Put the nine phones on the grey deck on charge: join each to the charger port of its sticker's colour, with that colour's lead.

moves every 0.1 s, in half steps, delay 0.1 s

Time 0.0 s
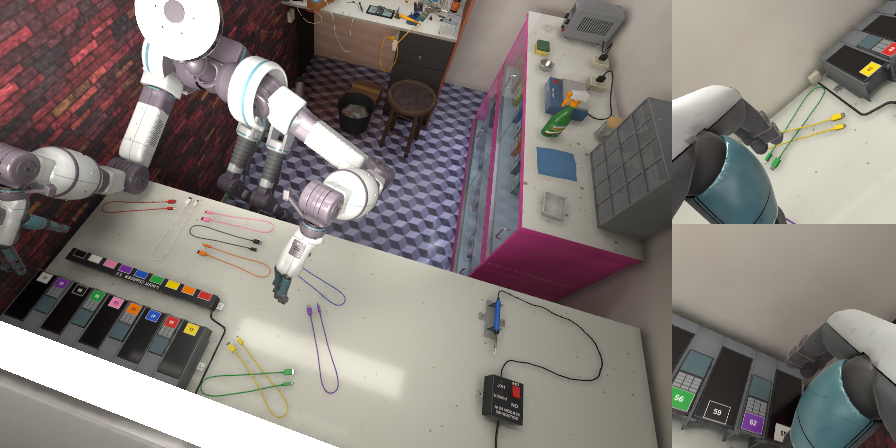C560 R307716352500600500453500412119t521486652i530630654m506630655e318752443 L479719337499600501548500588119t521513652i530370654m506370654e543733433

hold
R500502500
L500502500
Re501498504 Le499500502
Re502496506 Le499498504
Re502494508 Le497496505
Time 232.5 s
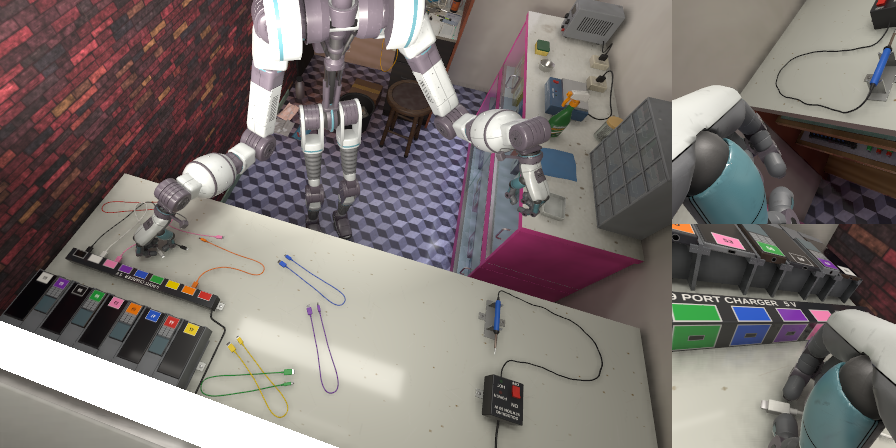C560 R356778379498599487412492453006t524539633i526577636m509555592e431760496 L659727401500600500446500584002t524458633i527425635m509446593e631739514

R499510498501500498500t500501500i500499500m500500501
Rt500501500i500498499m500499500
Rt500504499i500496498m500500497
Rt500500501i500501500m499500500
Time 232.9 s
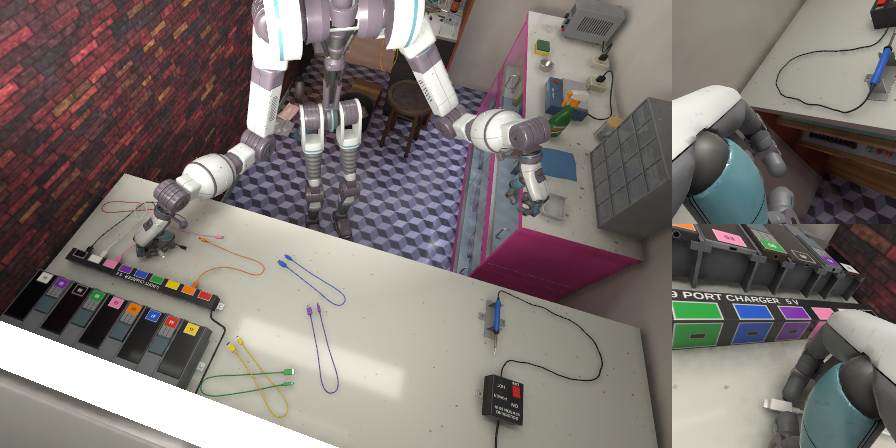C560 R356779378499599487412493453003t524541632i527574635m509554592e431760495 L659727401500600500446500584002t524458633i527425635m509446593e631739514

Rm500500501
Rt500498502i499503502
Ri500501501
Rt500502501i500497500
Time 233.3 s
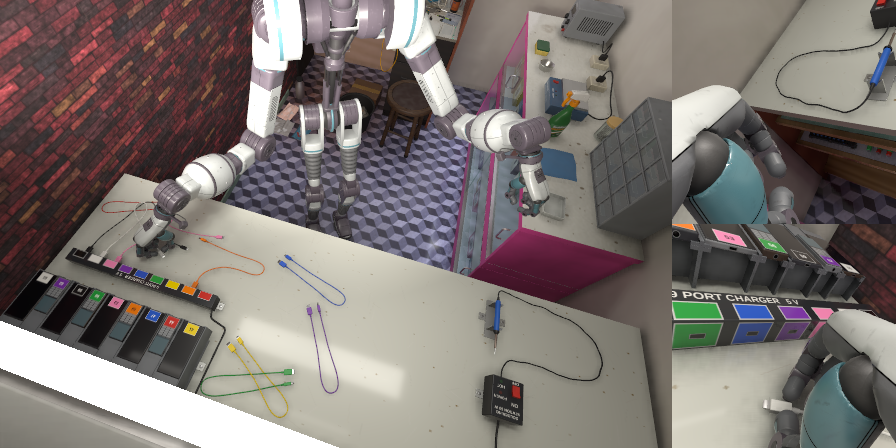C560 R356779378499599487412493453002t524542632i526576635m509554592e431760495 L659727401500600500446500584002t524458633i527425635m509446593e631739514

Rt500504501i501495500
Ri501495500
Rt500499500i500500499
Rt501503498i501496497m500500498
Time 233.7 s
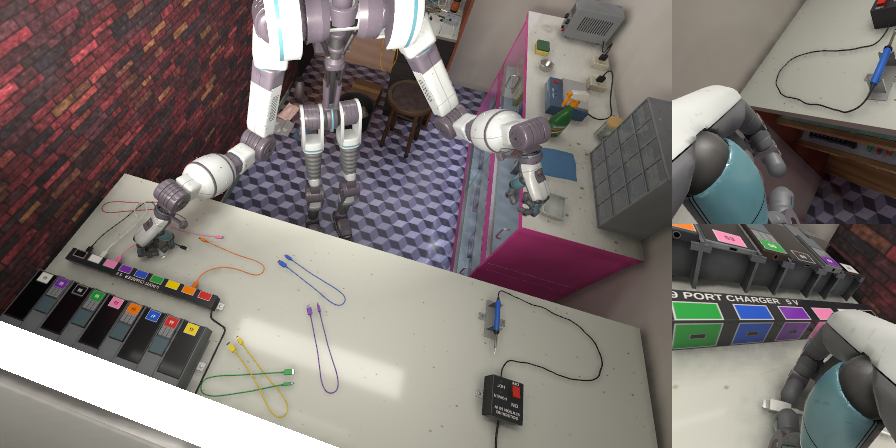C560 R356778378499599487412493453000t524544633i527572636m509554592e431760495 L659727401500600500446500584002t524458633i527425635m509446593e631739514

Rt501508496i501492495m500499496
Rt502510495i502490495
R500504500t501510496m500500496
Rt501510496i502490495m500500496
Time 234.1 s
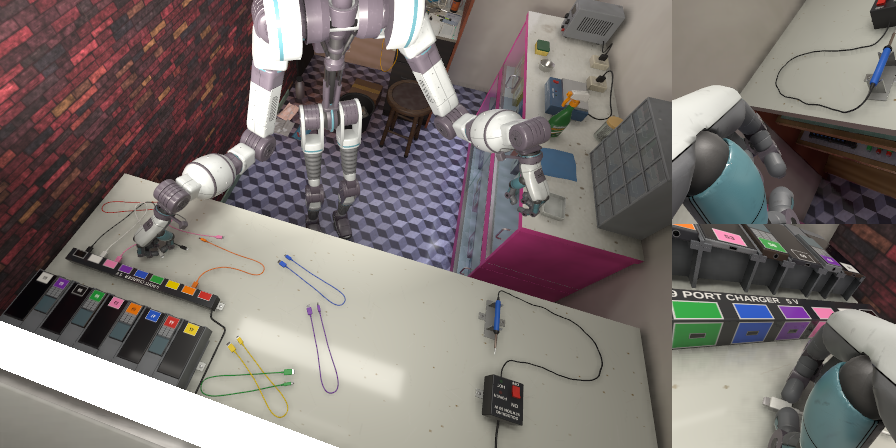C560 R356779379499599487412493453000t525545632i527572635m509554588e431760495 L659727401500600500446500584002t524458633i527425635m509446593e631739514

Rm500500496
Ri502489495m500500496
Rm500500496
hold
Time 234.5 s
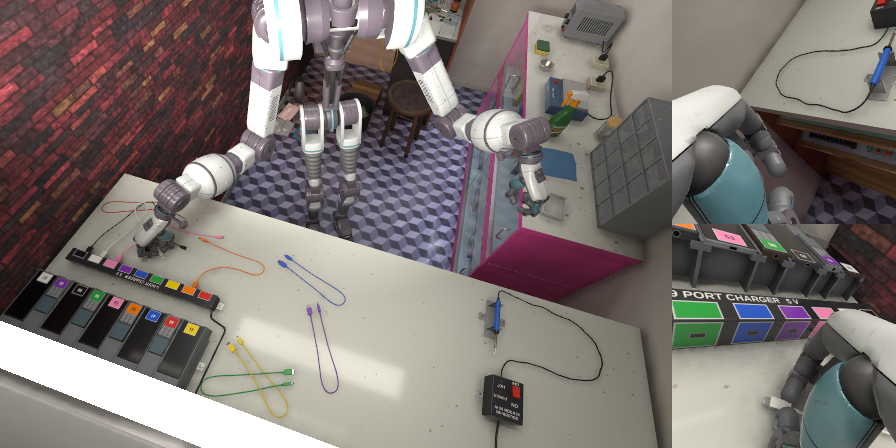C560 R356779378499599487412493453000t525545632i528572635m509554583e431760495 L659727401500600500446500584002t524458633i527425635m509446593e631739514

Rm500501497
R500502500
R500496500
R500492500m500501498
